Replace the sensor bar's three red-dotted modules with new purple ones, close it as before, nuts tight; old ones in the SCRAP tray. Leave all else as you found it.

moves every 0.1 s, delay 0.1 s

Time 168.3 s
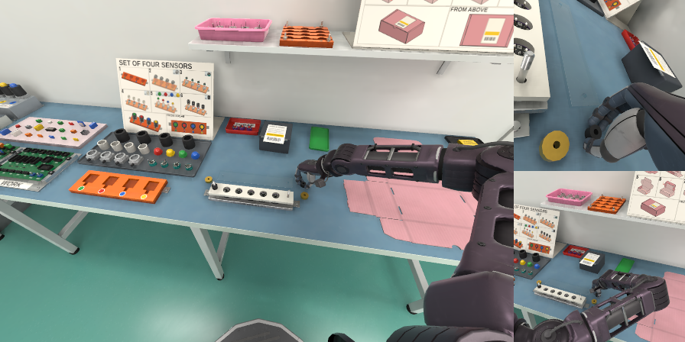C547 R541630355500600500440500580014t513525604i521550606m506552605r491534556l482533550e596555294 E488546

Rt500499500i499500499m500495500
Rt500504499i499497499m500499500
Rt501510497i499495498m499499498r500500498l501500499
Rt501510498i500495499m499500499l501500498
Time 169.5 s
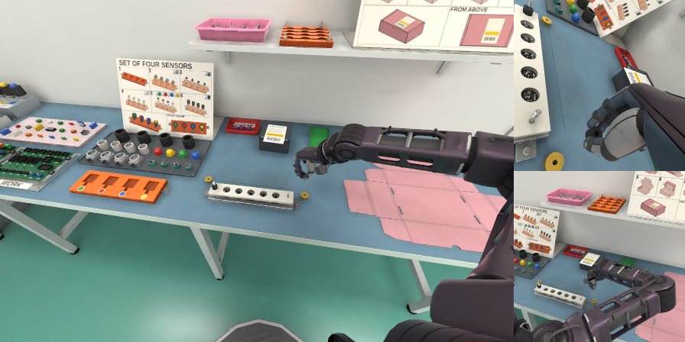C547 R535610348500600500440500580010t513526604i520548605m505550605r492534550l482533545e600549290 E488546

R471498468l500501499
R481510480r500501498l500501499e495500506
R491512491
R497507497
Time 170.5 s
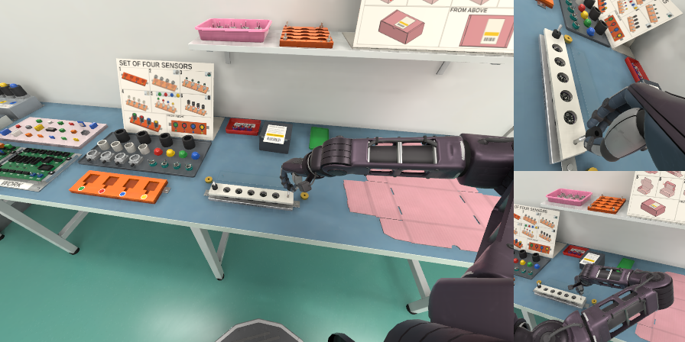C547 R525611337500600500440500580010t513526604i520547605m505551605r492535548l482535543e598548292 E488546

R498507499501500500500
R498508499
R499511499
R499514499
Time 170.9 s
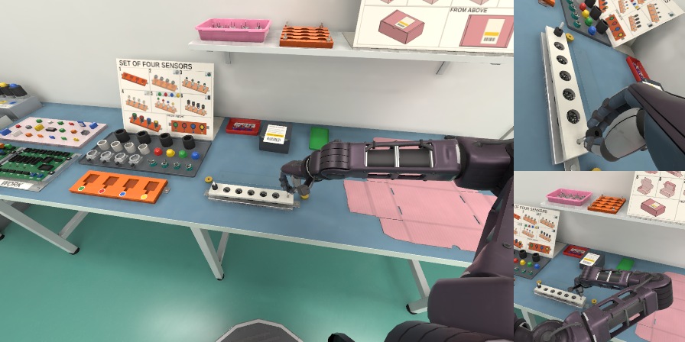C547 R525614337500600501440499580010t513526604i520547605m505551605r492535548l482535543e598550292 E488546

R500516500
R500515500
R499510499
hold
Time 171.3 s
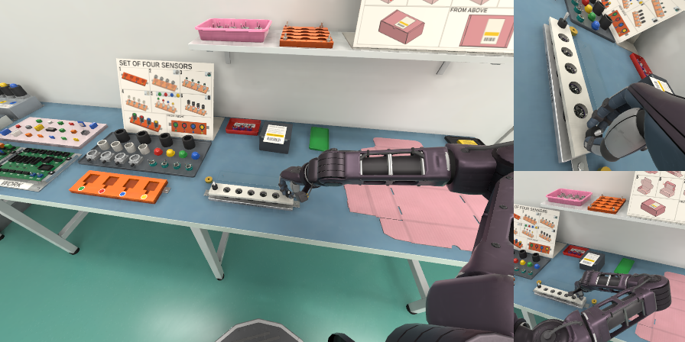C547 R525620337500600501440499580010t513526604i520547605m505550605r492535548l482535543e597553293 E488546

R499500499
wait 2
Rt501505499i499498499m500497499
R499500500t501500500i500499500m500499500
Rt500498500i500502500m500502500
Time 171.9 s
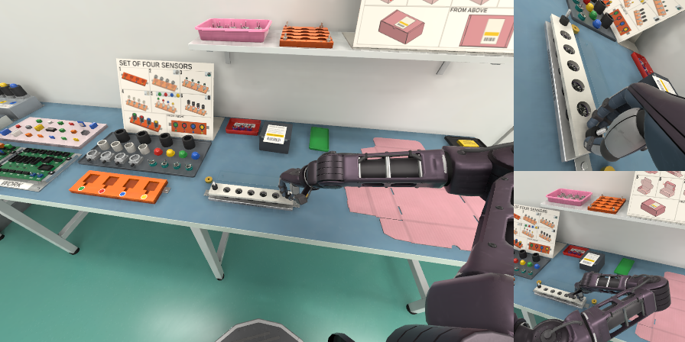C547 R525621337500600501440499580010t513526604i520547605m505551605r492535548l482535543e597553293 E488546

Rt500496500i500504500m500504500
Rt500490500i500514500m500512500r500500502l500500501
R499499499t500479500i500525500m500522500r500498503l500499503
R499493499t500483500i500522500m500519500r500499505
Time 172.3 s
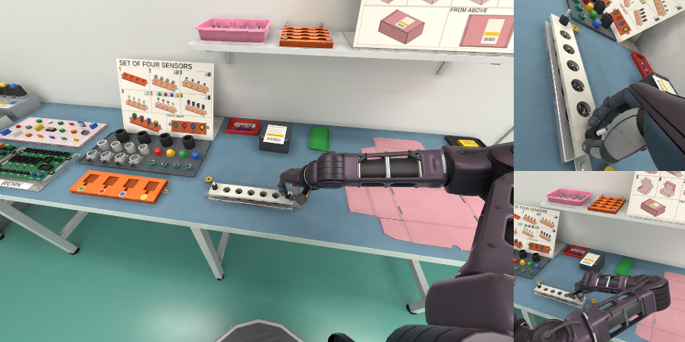C547 R525621337500600501440499580020t513521604i520553605m505556605r492535548l482535543e597553294 E488546

R498485500500501500500r500500503l500499505
R493476505500506500500r500500502
R486471512500512500500r500500502
R474474524499522500500e471484526
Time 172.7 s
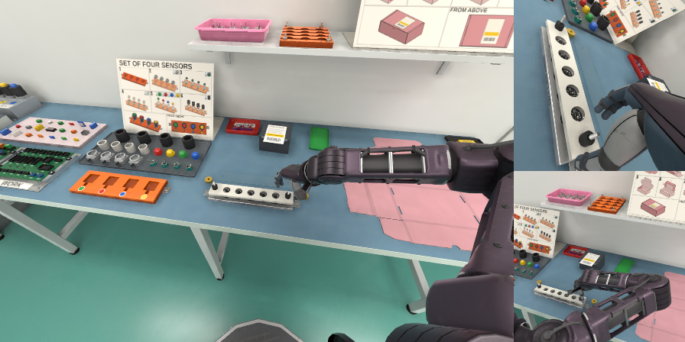C547 R524616338500600501442499582057t513505605i520574605m506574605r492534552l482533548e597551294 E488546

R465482533499530500500r500500502l500500501e453485537
R459495539500536499500
R459507539501537499500
R464521532501532500500r500500501
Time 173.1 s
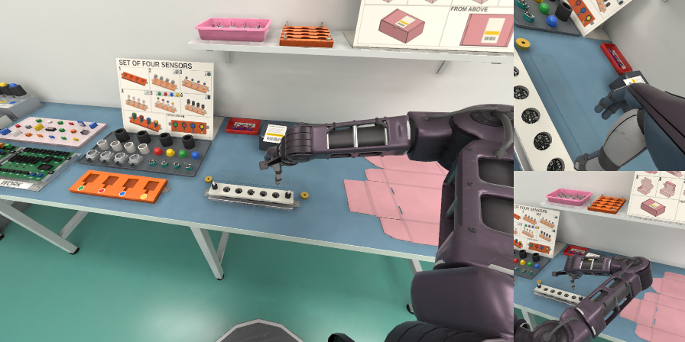C547 R512608350500600499476501597058t513504604i520575605m506574605r492533555l482533550e580546306 E488546

R472530525501525500500
R483531515500515500500
R491526507500507500500e480515506
R497515501e492507502
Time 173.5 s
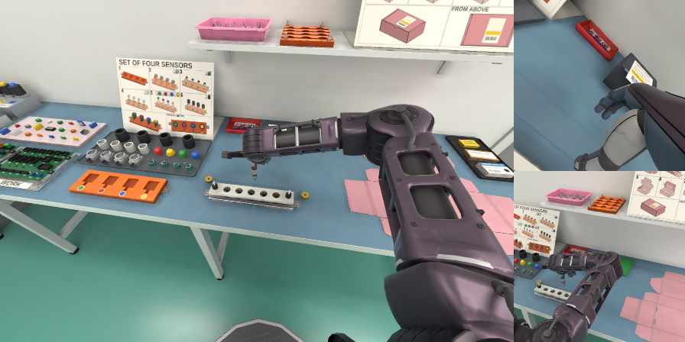C547 R500618360500600499512501599058t513504604i520575605m506574605r492533555l482533550e559553315 E488546

R499506499
R500501499501500500500
hold
hold
